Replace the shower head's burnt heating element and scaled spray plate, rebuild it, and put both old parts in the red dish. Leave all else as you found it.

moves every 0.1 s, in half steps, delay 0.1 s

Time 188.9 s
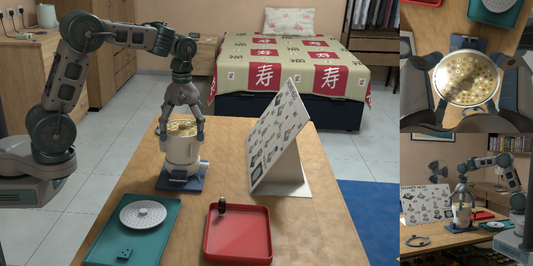C524 R486625534500600500428500569136t500423657i577500657m500577657r423500657e425543499

Rt500511502i483500503m500482503r517500503
Rt500520502i469500502m500469502r530500502
R500500500500508500500t500523501i466500501m500466500r533500501
R500500500500530500500m500467500
R500500500500556500500
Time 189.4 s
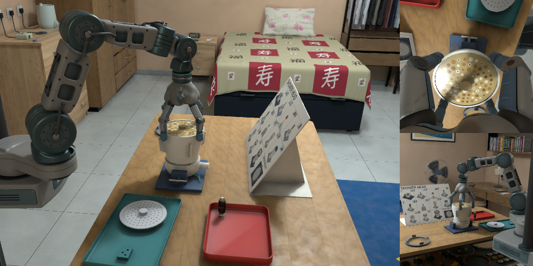C524 R486625534500600500434500576133t500424658i576500658m500575658r424500658e425542499

R500500500500582500500
R500500500500598500500
R500500500500606500500
R500500500500606500500e500500500
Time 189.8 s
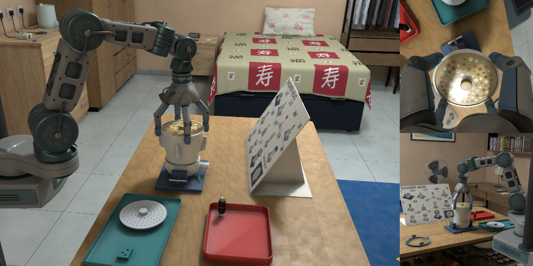C524 R486625534500600500496500600133t500424658i576500658m500575658r424500658e425542500

R500500500500606500500
R500500498500606500500
R500500498500606500500
R500500498500606500500
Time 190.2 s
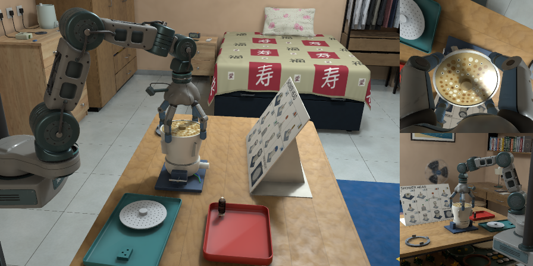C524 R486625534500600500568500573133t500424658i576500658m500576658r424500658e425541500

R500500498500606500500
R500500498500606500500
R498500499502606500500
R498500499502604500500
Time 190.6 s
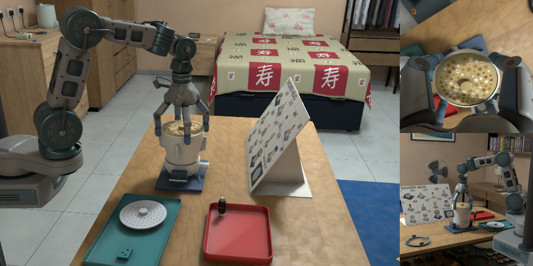C524 R486625534500600500600500504133t500424658i576500658m500576658r424500658e424540501

R498500499500604500500e499498502
R498500499500606500500
R498500499502606500500
R498500499502606500500
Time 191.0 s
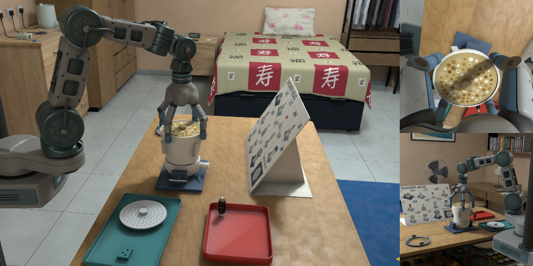C524 R486625534500600500574500432133t500424658i576500658m500576658r425500658e424540503

R498500500500606500500
R498500500500606500500
R498500500501604498500
R498500500501596498500
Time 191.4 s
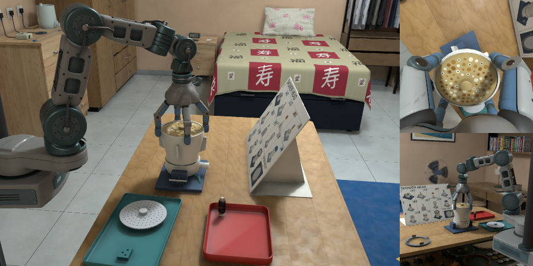C524 R486625534500600500505500400133t500424658i576500658m500576658r425500658e423539505

R498500500500574500500e498500500
R498500500500548500500
R498500499500522498500
hold
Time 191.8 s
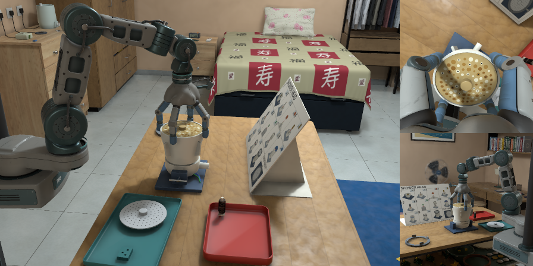C524 R486625534500600499466499406133t500424658i576500658m500575658r425500658e423539506

hold
R500500500500500500500
hold
hold
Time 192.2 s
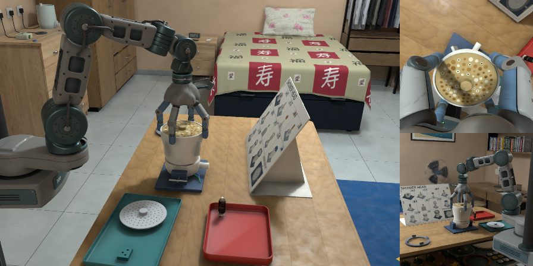C524 R486625534500600500465499406133t500424658i576500658m500576658r425500658e423539506

hold
Rt500520501i469499500m501468500r530499500
R498500500500498498500t500510501i485500501m500485501r514500501
R498500500500496498500t500499500i501500500m500501500r499500500
R498500500500492500500t500498500i502500500m500502500r498500500
R498500500500486500500t500496500i504500500m500504500r496500500
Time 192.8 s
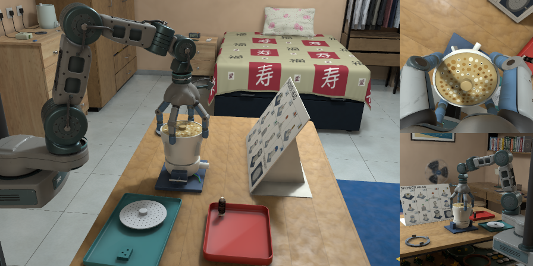C524 R486625534500600499467500406136t500422657i578500658m500577658r423500658e423539505

R500500500500468500500t500492500i508500500m500508500r492500500
R500500500500446498500t500491500i509500500
R500498500500422498500t500495500i504500500
R500498498500404500500t500499500
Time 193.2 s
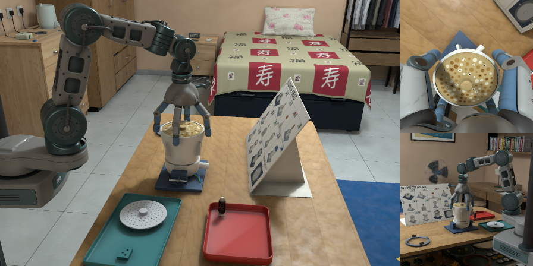C524 R486625534500600499496499400153t500413657i587500658m500585658r415500658e423539505

R501500498500394500500t500501500
R502502500500392500500
R500500500500392500500
R500500500500392500500
